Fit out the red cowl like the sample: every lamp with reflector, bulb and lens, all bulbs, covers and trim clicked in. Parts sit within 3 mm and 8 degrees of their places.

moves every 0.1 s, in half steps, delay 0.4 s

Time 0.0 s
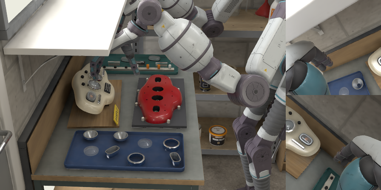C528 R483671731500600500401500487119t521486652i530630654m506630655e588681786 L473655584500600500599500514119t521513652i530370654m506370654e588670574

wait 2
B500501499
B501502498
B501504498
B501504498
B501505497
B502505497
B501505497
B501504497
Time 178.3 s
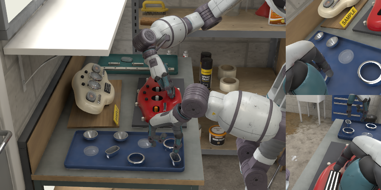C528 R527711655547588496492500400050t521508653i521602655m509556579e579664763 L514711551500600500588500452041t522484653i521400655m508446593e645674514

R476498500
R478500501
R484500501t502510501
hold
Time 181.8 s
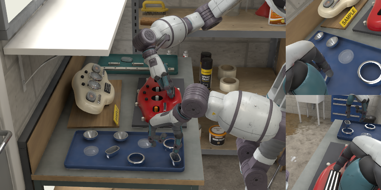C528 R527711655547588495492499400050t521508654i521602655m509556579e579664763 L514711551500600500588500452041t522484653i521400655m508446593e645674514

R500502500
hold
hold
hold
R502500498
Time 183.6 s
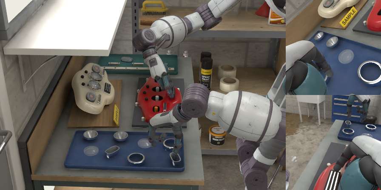C528 R527711655547588495493499400050t521508654i521602655m509556579e579664763 L514711551500600500588500452041t522484653i521400655m508446593e645674514

hold
hold
hold
hold
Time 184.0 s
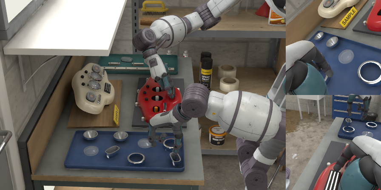C528 R527711655547588499493502400050t521508654i521602655m509556579e578664762 L514711551500600500588500452041t522484653i521400655m508446593e645674514

R500502498
hold
hold
R500502500
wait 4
R500502500
R500504500
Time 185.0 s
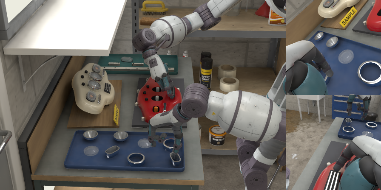C528 R527711655547588498493502400050t521508654i522602655m509556579e578664762 L514711551500600500588500452041t522484653i521400655m508446593e645674514

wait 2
R500502502
hold
R500502502500500500500
hold
R500502502498500500500
R500504502498500500500
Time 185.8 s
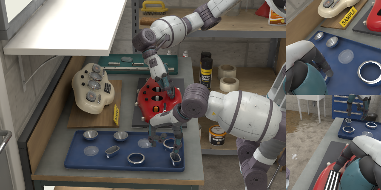C528 R527711655547588498493502400050t521508654i522602655m509556579e578664762 L514711551500600500588500452041t522484653i521400655m508446593e645674514

R500502502498500500500
R500502500
hold
hold
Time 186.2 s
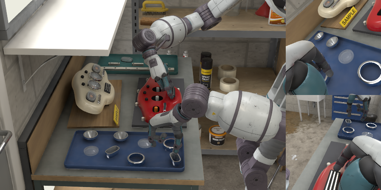C528 R527711655547588497493500400050t521508654i522602655m509556579e578664762 L514711551500600500588500452041t522484653i521400655m508446593e645674514

Rt499505500i500495500
Rt499500500i500499500
Rt500499500i500501500
Rt500499500
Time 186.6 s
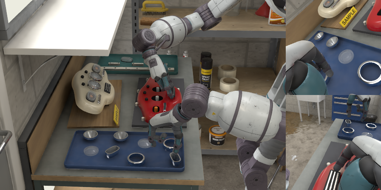C528 R527711655547588497493500400050t522508654i521602655m509556579e578664762 L514711551500600500588500452041t522484653i521400655m508446593e645674514

Rt500499500i500501500
Rt500499500i500501500
Rt499496500i500504500
Ri500504500
Rt499496500i500504500
hold
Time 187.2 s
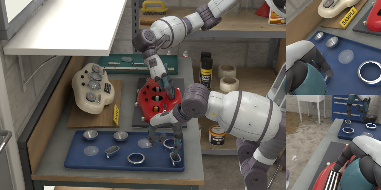C528 R526711655547588496493500400053t522507654i521604655m509556579e578664762 L514711551500600500588500452041t522484653i521400655m508446593e645674514

Ri500504500m500499514
R500500500i500501500
Rt499504500i500496500m500500509
R500498500t500508500i501492500m500500498
R500496500t500509500i501491500
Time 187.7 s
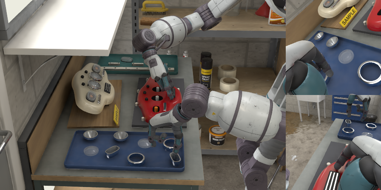C528 R527711655547588497493500400059t522503654i522608655m509556579e578664762 L514711551500600500588500452041t522484653i521400655m508446593e645674514

R500494500t500500499i500505500m500500502
hold
hold
hold
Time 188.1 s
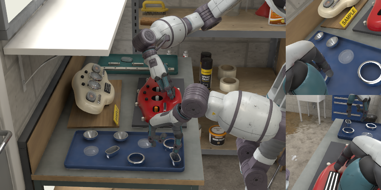C528 R527711655547588496493500400051t522507654i522604655m509554589e578664762 L514711551500600500588500452041t522484653i521400655m508446593e645674514

hold
R500492500
R500484500
R500478500
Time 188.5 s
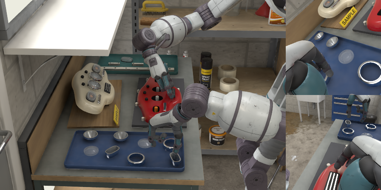C528 R527710655547588496493500400056t522506653i522610655m509554592e578664763 L514711551500600500588500452041t522484653i521400655m508446593e645674514

R502480500
R500486500
hold
hold
R500500500
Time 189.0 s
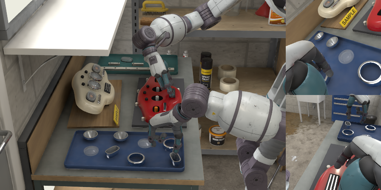C528 R527708655547588496493500400056t522506653i522610655m509554592e578663763 L514711551500600500588500452041t522484653i521400655m508446593e645674514

Rt500504501
R500498502500506502500t500508501i500497500
R502498502502514504500t500510500i500493499
R504500504504524506500t500511500i500490500
R504500504503532510500t500510500i500490500
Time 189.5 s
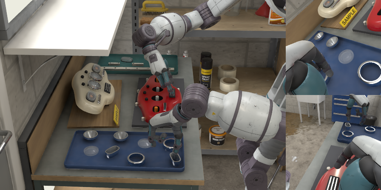C528 R527706655547588496493500400056t522506653i522610655m509554592e578663763 L514711551500600500588500452041t522484653i521400655m508446593e645674514

R503498508503534512500t500509500i500490500
R506498506503536512500t499509500i500490500
R504498506503536512500t500509500i501489500
R506500504503536510500t500509500i501489500
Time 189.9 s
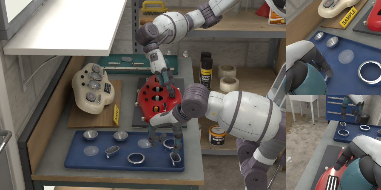C528 R527706655544589493483501401043t522516653i522603655m509554592e581662766 L514711551500600500588500452041t522484653i521400655m508446593e645674514

R506500504503536510500t500509500i501489500
R506500504505536510500t500502499i500496499
R504498504507536511500t500499500i500499500
R506498504509536509500t500501500i500498500
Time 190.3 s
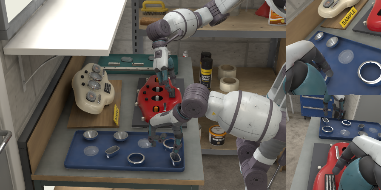C528 R527706656534593486459501409025t521527653i522590655m509554592e591662773 L514711551500600500588500452041t522484653i521400655m508446593e645674514

R504500502509536509500t500501500i500500501
R504500502509536509500t501506499i501495499m500500499
R506500502509536509500t500503500i500499500m500500501
R504500502512536507500t500502500i500497500m499500500
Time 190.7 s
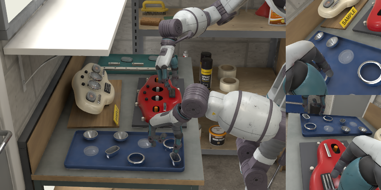C528 R527705657523596482436501423015t521533653i523581654m509554593e601662777 L514711551500600500588500452041t522484653i521400655m508446593e645674514

R504502502512536507500t500504499i501495499m500500498
R504502500512536507500t499500500i500499500m499500500
R504500500512536507500i500503500m500500501
R502500500512536505500i499504501
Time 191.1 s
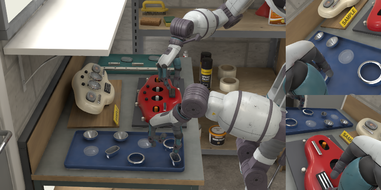C528 R528705658513598483418501443009t522537653i524578654m509554592e609667775 L514711551500600500588500452041t522484653i521400655m508446593e645674514

R502502502514536503500
R502504500514536503500e508540444
R502502500514536501500
R504500500512534501500
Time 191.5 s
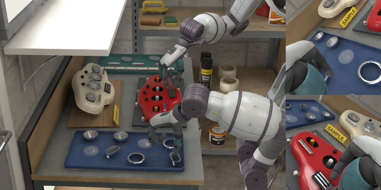C528 R528705659505599488406500466008t521538653i524577654m508554592e616675767 L514711551500600500588500452041t522484653i521400655m508446593e645674514

R504502500510526501500
R502502498508516501500
R500502500506508500500
hold
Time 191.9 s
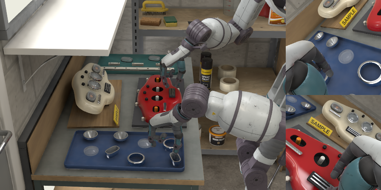C528 R528705659500600495400500492010t521537653i523579655m508554593e618683756 L514711551500600500588500452041t522484653i521400655m508446593e645674514

hold
hold
Rt500502500i500497500
Rt501505500i501494500
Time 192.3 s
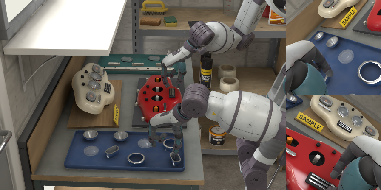C528 R528705660499600499400499506010t521537653i523579655m508554593e619687749 L514711551500600500588500452041t522484653i521400655m508446593e645674514

Rt500505500i501494500
Rt500504500i501494500
Rt500504500i501494500
Rt500504500i501494500
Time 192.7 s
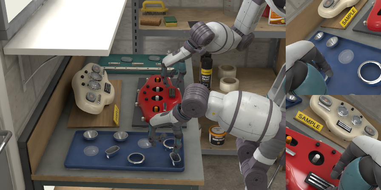C528 R528706660499600500400499506008t521538653i523578655m508554593e619687749 L514711551500600500588500452041t522484653i521400655m508446593e645674514

Rt500504500i501494500
Rt500504500
R500502496t500504500
R499508486500500498500t500504500
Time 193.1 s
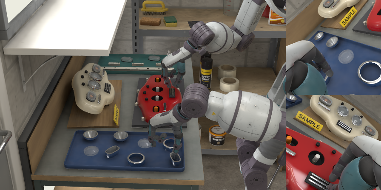C528 R528706660499600500400499506000t522544653i525569655m508554593e618687749 L514711551500600500588500452041t522484653i521400655m508446593e645674514

R498514476t500501500i500498499
R497514480t500508497i501490496m500500498
R499512492t500503499i500495499m500499496
R498518500
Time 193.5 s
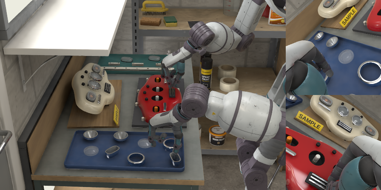C528 R528706659499600500400499506000t522548653i525566656m508554593e618687749 L514711551500600500588500452041t522484653i521400655m508446593e645674514

R500526502m500500496
R502530502i501494498m500500497e508498507
R502540502t501507498i502491497m500501498e510498507
R502544500t501508498i502490497e512500505
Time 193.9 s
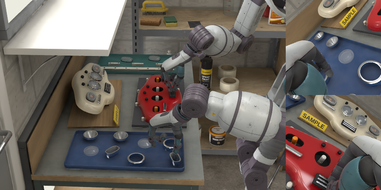C528 R528709656500600500400500506000t521549653i525565655m508554590e618689745 L514711551500600500588500452041t522484653i521400655m508446593e645674514

R502550500t501509497i502489496
Rt501510497i502488496
hold
Rt501511496i502486495
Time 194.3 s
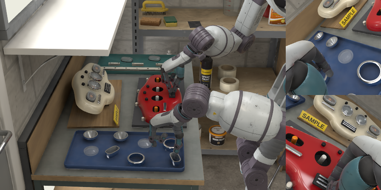C528 R528710656499600499400499506000t521548653i525564655m508554587e618688746 L515711551500600500588500452041t522484653i521400655m508446593e645674514

Rt502512496
Rm500500499
R500536500t501507498i501492497m500500501
R500522500t501496500i499505500m500499504
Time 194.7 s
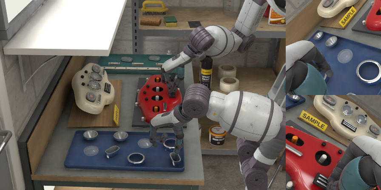C528 R528710656499600499400499506000t521549653i525564655m508555586e618688746 L515711551500600500588500452041t522484653i521400655m508446593e645674514

R502506500t500489501i498515501m500500506
R504494502i498518501m500500505
R503480514t500490501i498516500
R502474526t500496500
R503482520i500500499
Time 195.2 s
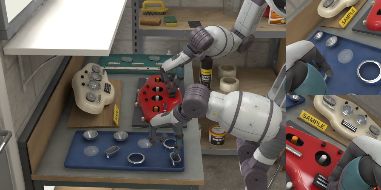C528 R528710656500600500400500506000t521546652i525567654m508554590e618689746 L514712551500600500588499452041t522484653i521400655m508446593e645674514

R503496508500500500500t500501500
Ri500497501
hold
hold
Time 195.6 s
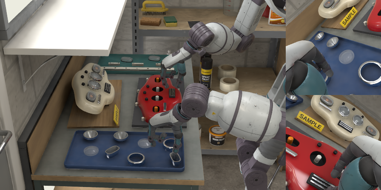C528 R528705660500600500400500506011t521537653i523581654m508554593e618687748 L514711551500600500588500452041t522484653i521400655m508446593e645674514

R500502500
R500504500
hold
hold
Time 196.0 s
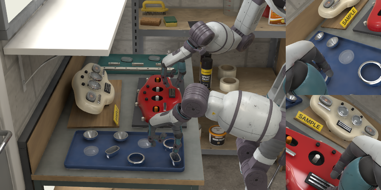C528 R528705660500600500400500506009t521538653i523579655m508554593e619687748 L514711551500600500588500452041t522484653i521400655m508446593e645674514

hold
Rt501498500i500503500
Rt500488502i499515502
Rt500470503i498533502
Rt500461500i498541498
Rt501462496i500533495
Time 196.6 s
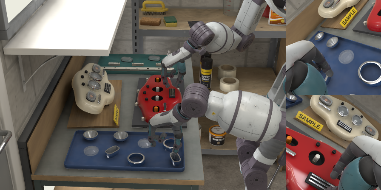C528 R528706660500600500400500506009t521538653i523579655m508554593e619687748 L514711551500600500588500452041t522484653i521400655m508446593e645674514

hold
hold
hold
hold
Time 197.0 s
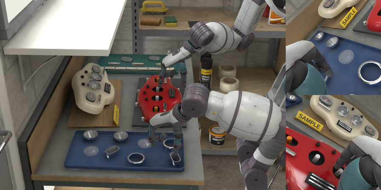C528 R528706660500600500400500506062t521503656i521617656m508554593e619687748 L514711551500600500588500452041t522484653i521400655m508446593e645674514

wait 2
Re517508485
Re539522460
Re554530441
Re557532434
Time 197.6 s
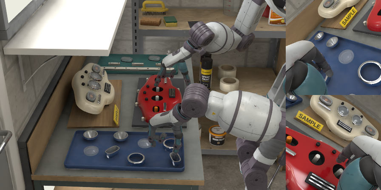C528 R528706660500600500400500506085t522486652i522629653m508554593e619687748 L514711551500600500588500452041t522484653i521400655m508446593e645674514

Re555528431
Re555526429
Re553522425
Re551518421
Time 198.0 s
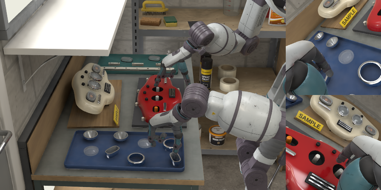C528 R529706660500600500400500506085t522486652i522629653m508554593e625691741 L514711551500600500588500452041t522484653i521400655m508446593e645674514

Re545514427
hold
hold
hold
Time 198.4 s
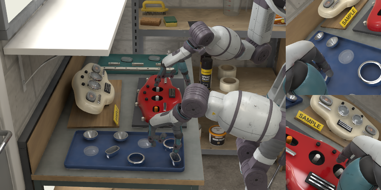C528 R529706660500600500400500506085t522486652i522629653m508554593e636696727 L514711551500600500588500452041t522484653i521400655m508446593e645674514

hold
hold
hold
R499494518500498500500t499502501i499492502 L502500498500506500500
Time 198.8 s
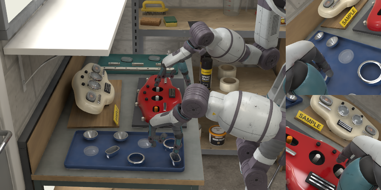C528 R529706660500600500400500506085t522486652i522629653m508554593e642698717 L514711551500600500588500452041t522484653i521400655m508446593e645674514

R497488540500494500500t499504501i499489501 L506498498500512500500
R498478566500490500500t500505501i500491501 L508498499500522500500
R496472586500488500500t500506501i500495500 L512498497500530500500
R495470600500486500500t500505500i500495500 L512496495500534500500
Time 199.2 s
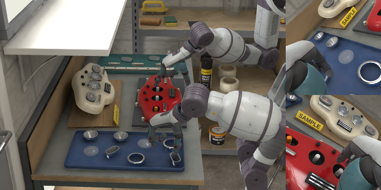C528 R529706660500600500400500506085t522486652i522629653m508554593e642698719 L514711551500600500587500451041t522484653i521400655m508446593e645673514

R495472604500484500500t500504500i500494500 L514498495502534500500
R497476606500484498500i500495500 L514500495502534500500
R497480608500484498500t500502499i500494500 L514500497502534500500
R495486608500486500500t500505500i500494500 L514502497500536498500e480478475
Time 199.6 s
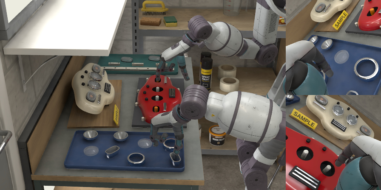C528 R528702672500600500400500500075t521491653i521618654m508554593e642695729 L516711551500600499580500439041t522484653i522400655m508446593e644669509

R495492608500486500500t500506500i500495500 L514504495500536498500
R495498608500484500500t500506500i500494497 L512506495500534498500
R497502608500484500500t500505500i500495495 L510506495500534500500
R497506608500484500500t500505500i501494492 L510510499500534500500
